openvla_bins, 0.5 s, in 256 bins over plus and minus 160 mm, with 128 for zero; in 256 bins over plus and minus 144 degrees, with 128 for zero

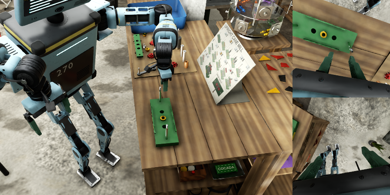R -310 74 822, 4 70 71, -63 57 -53, 110. L 89 -60 1234, 5 71 70, -18 -68 71, 44. Base. Camera 1012, -4 -71 -71

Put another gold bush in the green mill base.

128 128 128 128 128 128 255 138 69 203 128 124 124 102 128 128 128
